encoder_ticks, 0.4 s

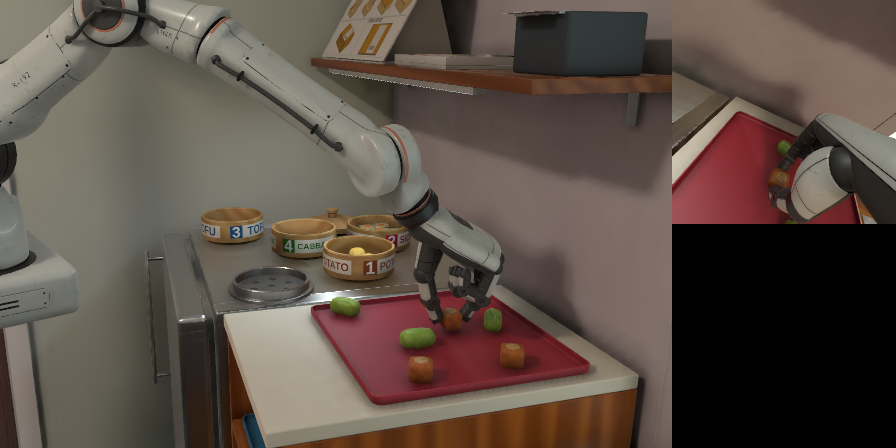R joints 50 47 76 34 37 -62, 623 -503 38, 7 16 -98, 89 -45 0, 11, tips 21 43 176, 22 89 177, 10 61 93, -14 58 83, -31 58 75. Torso joints 536. Base. Camera -117 -1175 440, 59 77 -26, 79 -61 0
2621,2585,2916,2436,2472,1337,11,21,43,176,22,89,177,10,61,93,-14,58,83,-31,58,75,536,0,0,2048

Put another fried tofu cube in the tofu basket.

2613,2522,2940,2388,2508,1371,0,21,48,175,23,85,176,10,63,91,-15,60,81,-30,58,75,536,0,0,2048
